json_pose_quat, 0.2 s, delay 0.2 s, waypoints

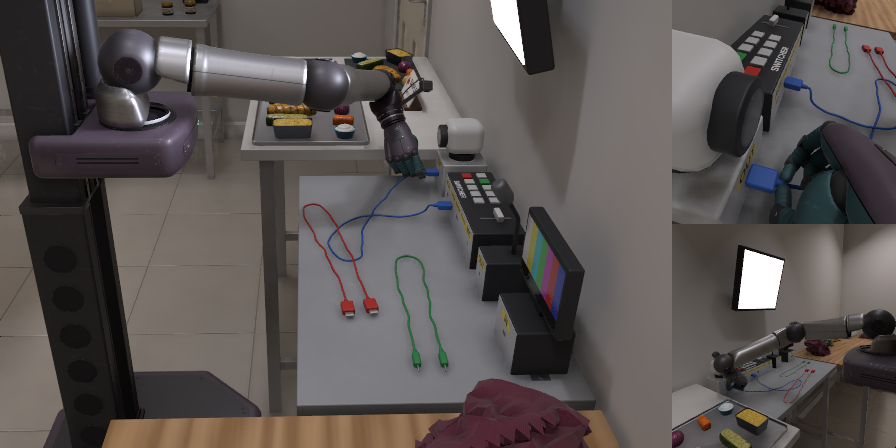R 646 229 831, 46 0 -89, -9 -99 -5, 0, tips 17 37 106, 19 54 108, 7 45 63, -10 43 56, -22 41 52. Base. Camera 371 -1280 1518, 4 88 -47, 100 -4 1
{"arm": {"position": [0.646, 0.229, 0.831], "rotation": [0.013, -0.970, 0.049, -0.238], "gripper": 0.000, "thumb": [0.017, 0.037, 0.106], "index": [0.019, 0.054, 0.108], "middle": [0.007, 0.045, 0.063], "ring": [-0.010, 0.043, 0.056], "little": [-0.022, 0.041, 0.052]}, "base": [0.000, 0.000, 0.000]}

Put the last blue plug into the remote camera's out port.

{"arm": {"position": [0.644, 0.229, 0.831], "rotation": [0.013, -0.970, 0.050, -0.238], "gripper": 0.001, "thumb": [0.018, 0.041, 0.104], "index": [0.020, 0.050, 0.106], "middle": [0.007, 0.044, 0.065], "ring": [-0.010, 0.042, 0.058]}, "base": [0.000, -0.001, 0.001]}
